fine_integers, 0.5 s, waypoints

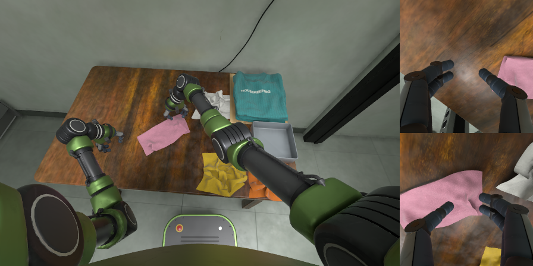R 646 118 81, 10 2 -100, 37 -93 2, 44, tips 0 -31 145, 12 30 147, -12 30 146. L 479 403 92, 8 9 -99, 60 -80 -2, 44, tips 0 31 146, 12 -30 147, -12 -30 147. Base. Head 0 60. Camera 102 0 859, 50 0 -87, 0 -100 0
64648,11826,8089,30763,5996,1563,4360,0,-3104,14524,1151,2973,14659,-1151,2959,14630,47912,40256,9191,-29214,-9713,-1658,4359,0,3079,14579,1152,-2966,14652,-1151,-3013,14697,0,0,0,-8,10492

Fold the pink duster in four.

64614,11915,8088,30711,6172,1640,4286,0,-3029,14543,1151,2907,14698,-1151,2872,14667,47880,40337,9157,-29231,-9711,-1484,4290,0,3006,14574,1151,-2883,14696,-1152,-3030,14693,0,7,1788,20,10492
